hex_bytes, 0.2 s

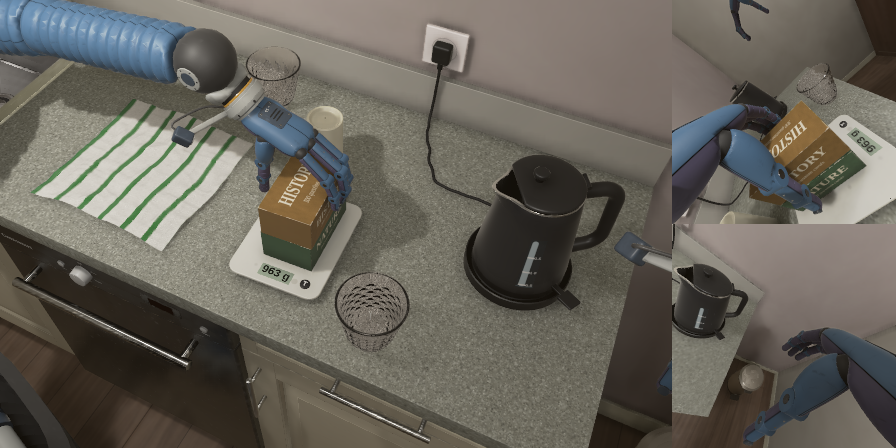R 350 556 306, 0 100 0, 70 0 71, 116, tips 15 -27 139, 23 111 142, 6 111 142, -11 111 137. L -56 747 656, 19 98 -9, -89 21 41, 113, tips 15 21 141, 23 -107 142, 6 -107 143, -11 -108 137. Camera 853, 0 78 62, 100 0 0

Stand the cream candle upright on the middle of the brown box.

8008008008008008000008008008008008008008008008008008008007FB7CC7228008008000B480080080080580C80080081080080080D800
